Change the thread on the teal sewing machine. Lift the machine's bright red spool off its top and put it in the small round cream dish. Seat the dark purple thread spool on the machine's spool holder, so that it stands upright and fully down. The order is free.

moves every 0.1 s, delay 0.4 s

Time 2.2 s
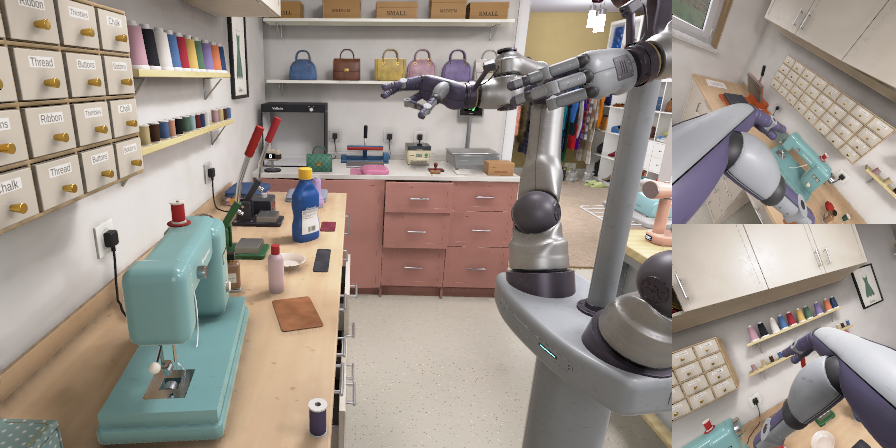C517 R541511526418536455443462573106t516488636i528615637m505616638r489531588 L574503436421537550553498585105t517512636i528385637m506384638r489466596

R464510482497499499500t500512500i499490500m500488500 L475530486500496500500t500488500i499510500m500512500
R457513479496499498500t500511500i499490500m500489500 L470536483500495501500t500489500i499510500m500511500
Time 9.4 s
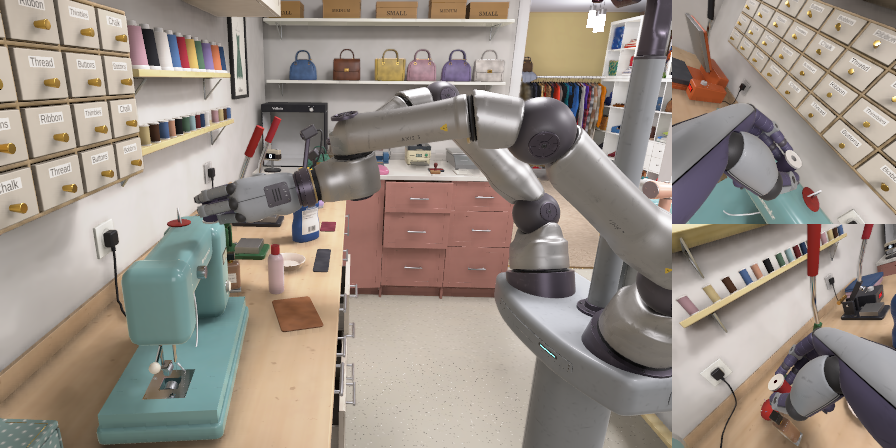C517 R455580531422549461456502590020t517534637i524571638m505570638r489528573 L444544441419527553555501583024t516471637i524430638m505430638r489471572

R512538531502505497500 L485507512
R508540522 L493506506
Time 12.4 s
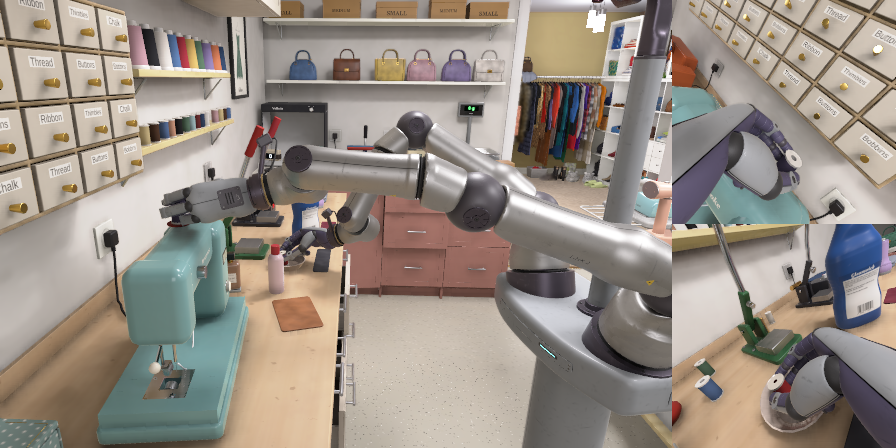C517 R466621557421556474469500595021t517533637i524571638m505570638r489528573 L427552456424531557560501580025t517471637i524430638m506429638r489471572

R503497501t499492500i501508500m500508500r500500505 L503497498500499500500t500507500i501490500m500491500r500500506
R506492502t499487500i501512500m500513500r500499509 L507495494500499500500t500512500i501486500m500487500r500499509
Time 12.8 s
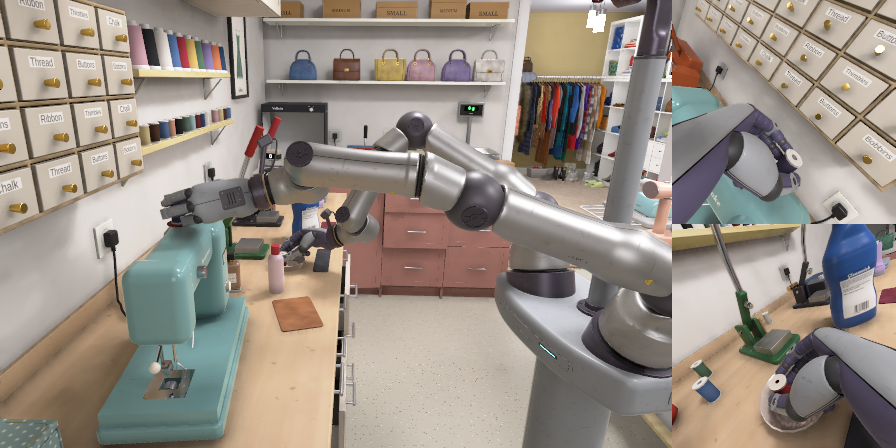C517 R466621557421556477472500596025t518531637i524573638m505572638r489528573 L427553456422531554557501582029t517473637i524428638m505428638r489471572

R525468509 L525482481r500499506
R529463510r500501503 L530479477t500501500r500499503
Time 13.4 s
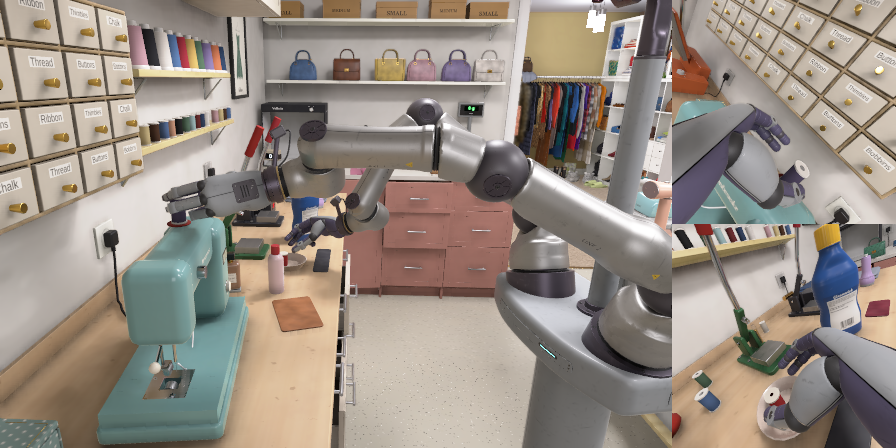C517 R476609560420556477472500596059t516514637i526589638m505590638r489531587 L437546448421531553556501583060t517487637i526411638m506411638r489470586

R507492502 L506496496
R502498501
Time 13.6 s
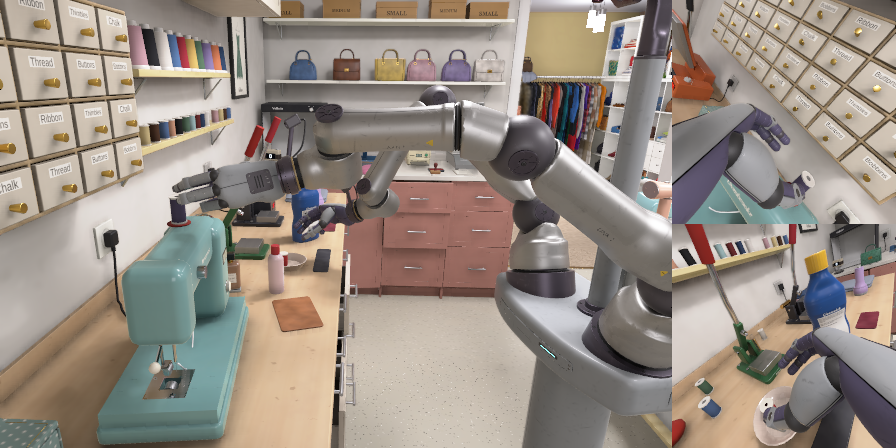C517 R483600562420556477473500596060t516513637i526590638m505590638r489530588 L443541444421531553556501583060t517487637i526411638m506411638r489470587

hold
R499500500500501500500 L499500500
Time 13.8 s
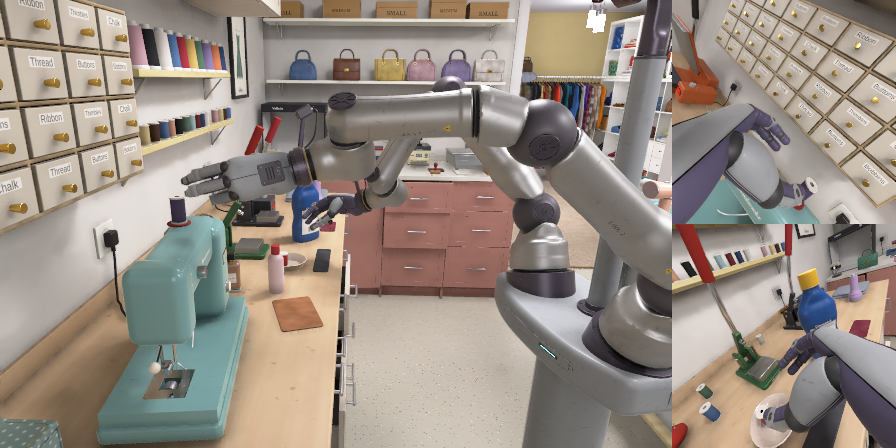C517 R487596564420556477472500596060t516513637i526590638m506590638r489530588 L447538441421531553556501583060t517487637i526411638m506410638r489470588

hold
R500500500500500500500
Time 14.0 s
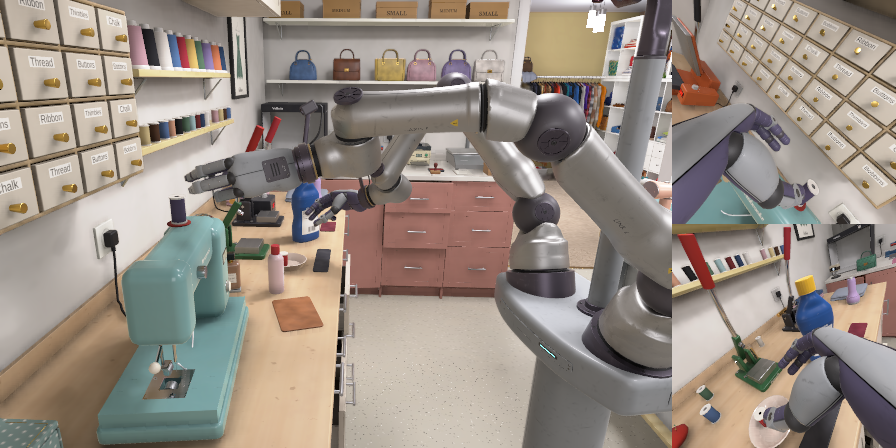C517 R488594564420556477472500596060t516513637i526590638m506590638r489530588 L448538440421531553556501583060t517487637i526411638m506410638r489470588

hold
R500500500
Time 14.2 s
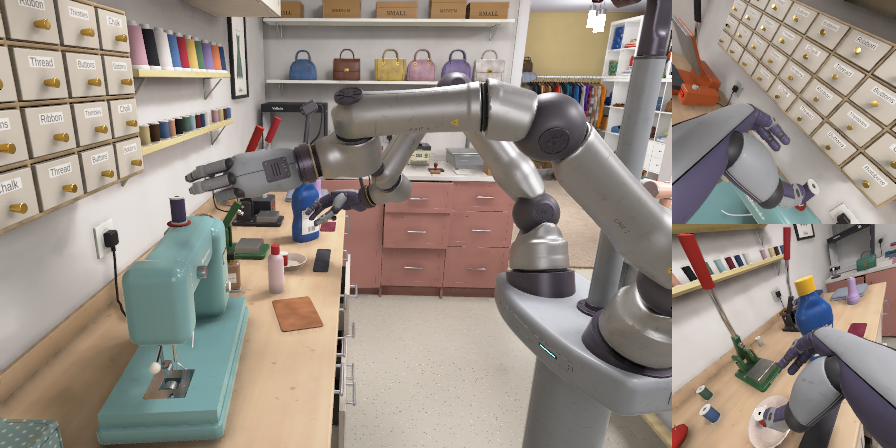C517 R488595564420556477473500596060t516513637i526590638m506590638r489530588 L448538440421531553556501583060t517487637i526411638m505410638r489470588

hold
hold
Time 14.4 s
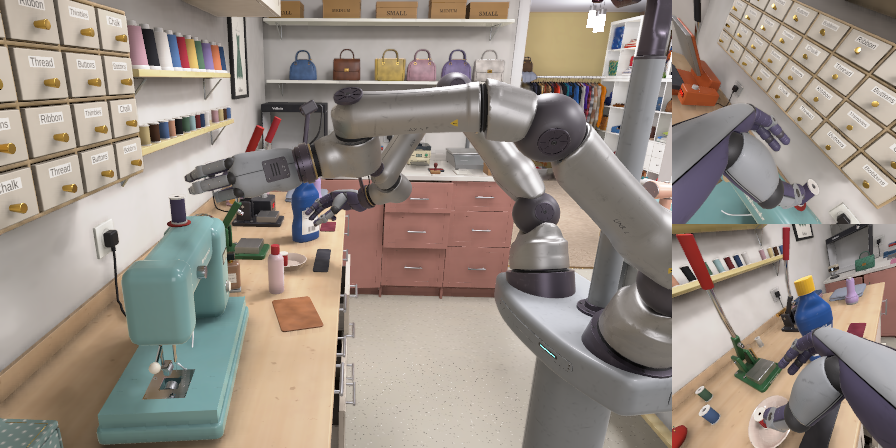C517 R488595564420556478473500596060t516513637i526590638m505590638r489530588 L448538440421531553556501583060t517487637i526411638m505410638r489470588

hold
hold
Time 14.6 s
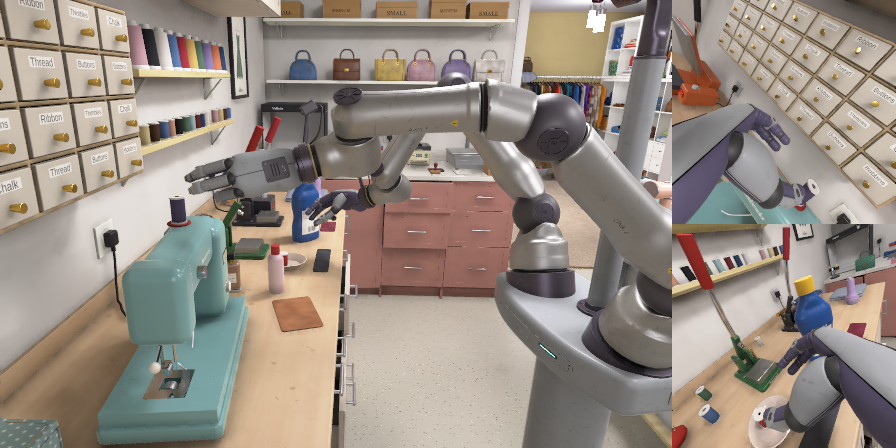C517 R488595564420556478473500596060t516513637i526590638m505590638r489530588 L448538440421531553556501583060t517487637i526411638m505410638r489470588

hold
hold
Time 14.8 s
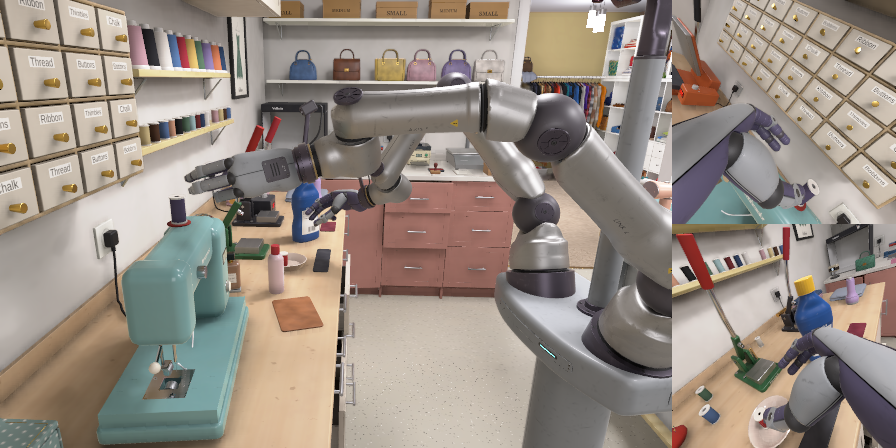C517 R488595564420556478473500596060t516513637i526590638m505590638r489530588 L448538440421531553556501583060t517487637i526411638m506410638r489470588

hold
hold
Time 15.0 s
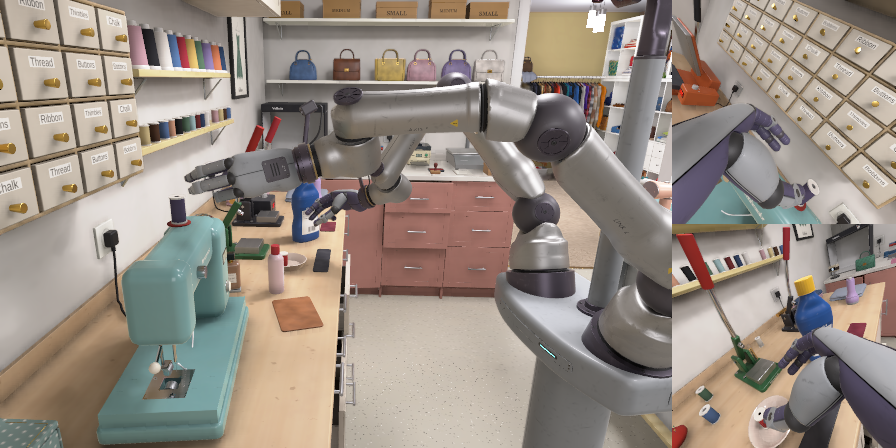C517 R488595564420556478473500596060t516513637i526590638m505590638r489530588 L448538440421531553556501583060t517487637i526411638m505410638r489470588

hold
hold
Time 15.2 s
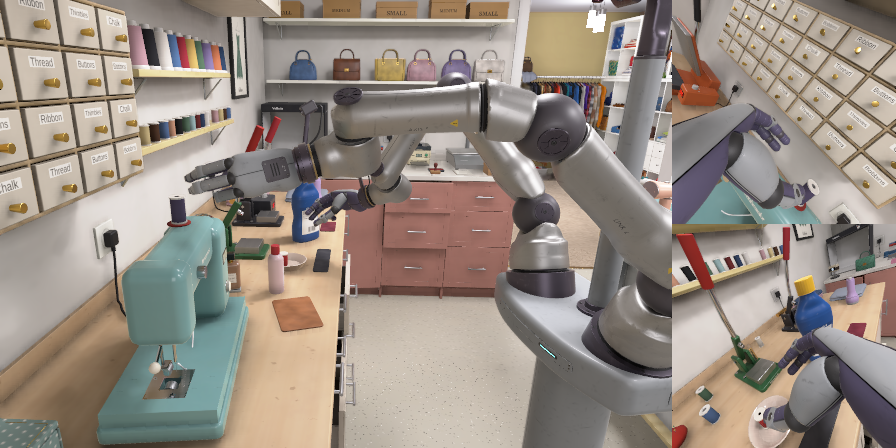C517 R488595564420556478473500596060t516513637i526590638m506590638r489530588 L448538440421531553556501583060t517487637i526411638m505410638r489470588

done
